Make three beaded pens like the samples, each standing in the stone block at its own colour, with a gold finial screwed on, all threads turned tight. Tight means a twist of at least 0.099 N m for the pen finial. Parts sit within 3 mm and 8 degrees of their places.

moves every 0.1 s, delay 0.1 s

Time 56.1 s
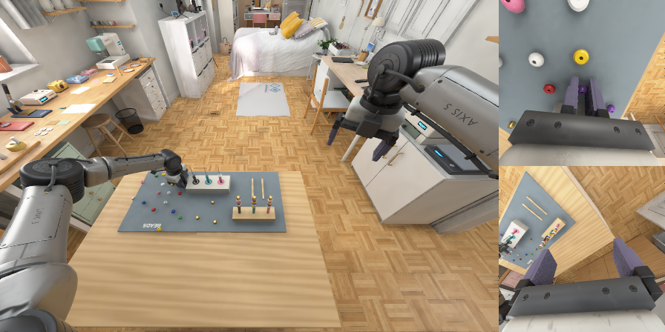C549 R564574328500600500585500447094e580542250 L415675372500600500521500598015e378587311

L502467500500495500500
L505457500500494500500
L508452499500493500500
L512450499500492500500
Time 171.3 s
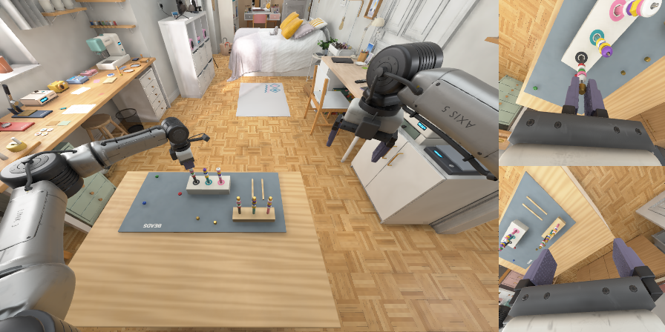C549 R562571327500600500585500448094e579539248 L434635367500600499545499411013e376580309

L500507500
hold
hold
L500501500
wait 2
L500501500500523500500
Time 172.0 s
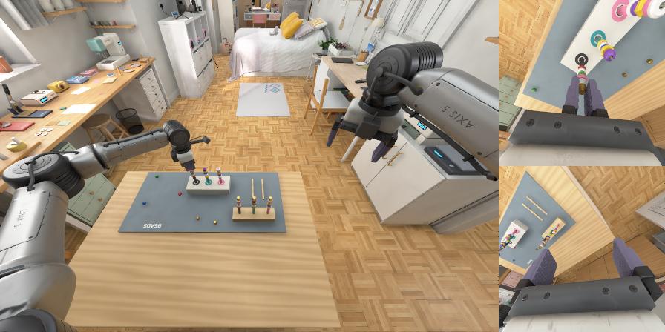C549 R562571327500600500585500448094e579539248 L433636367500600500545499411013e376581309

L500501500500547500500
L500501500501555500500e499496500
L500501500501555500500
L499501499500556500500
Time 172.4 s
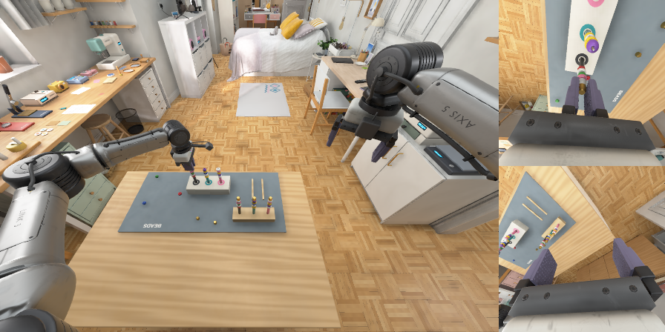C548 R562572327500600500585500448094e579540248 L433636367500600500482500402013e376580309

L500501499500556500500
L500501500500555500500
L500501500500555500500
L500501500500555500500
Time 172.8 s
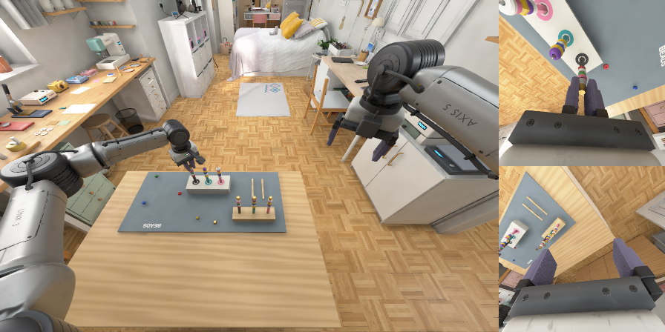C549 R564575328500600500585500447094e580543250 L436639369500600500415500448013e378584312

L500501500500556500500e500497500
L500501500500556500500
L500501500501556500500
L500501500501556500500
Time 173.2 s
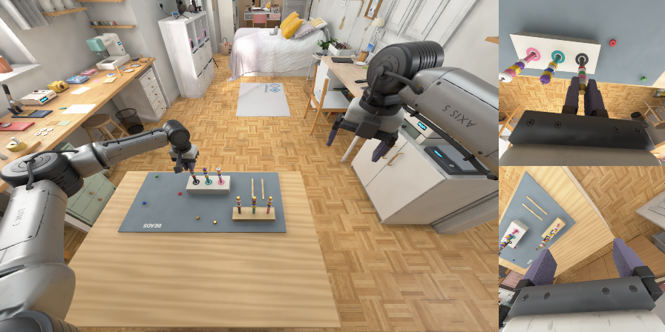C549 R564575328500600500585500447094e581543250 L436640369500600500402500518013e378583312

L500501500500555500500
L500501500500555500500
L500501500500555500500e500498500
L500501500501555500500
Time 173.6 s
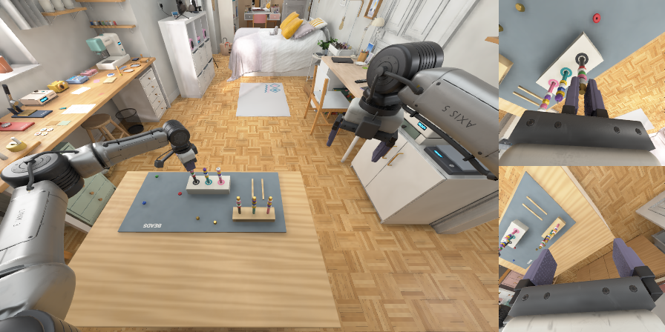C549 R564575328500600500585500447094e581543250 L436640369500600500456500590013e378584312

L500501500501556500500
L500501500500556500500
L500501500500555500500
L500501500501555500500e499496500
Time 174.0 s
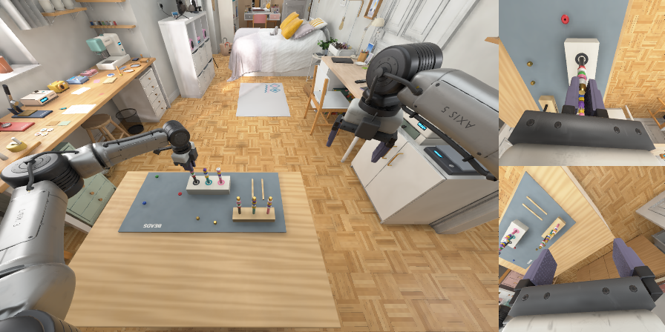C549 R562572327500600500585500448094e579539248 L433636367500600500537500593013e376580309

L500501500501556500500
L500501500500556500500
L500501500500555500500
L500501500500555500500
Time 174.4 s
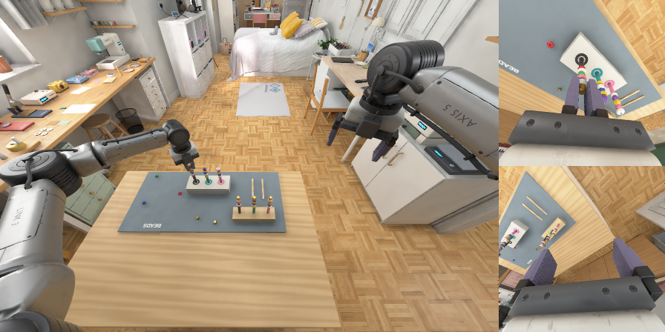C549 R564575328500600500585500447094e580543250 L436640369500600500594500534013e378583312

L500501499500555500500
L500501500500556500500
L500501500500552500510
L500501500500532500508e500498500
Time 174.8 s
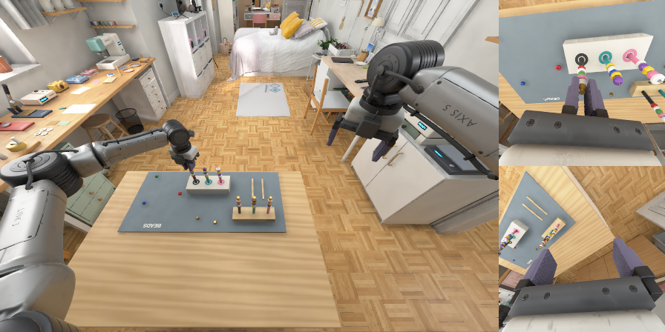C549 R564575328500600500585500447094e580543250 L436640369500600500589500454013e378583312

L500501500500512500500
hold
hold
hold
